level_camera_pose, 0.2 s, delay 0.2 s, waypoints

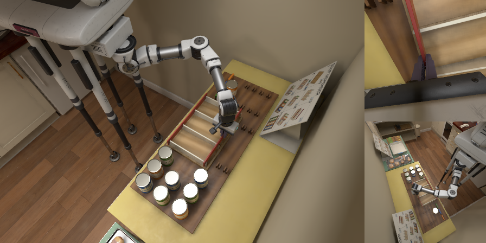R 142 1008 584, 1 100 0, -81 0 58, 5. Base. Camera 1093, -5 83 55, 100 6 0
R535752396501600500419500558005 B500500500

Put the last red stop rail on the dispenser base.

R535753396501600500419500558000
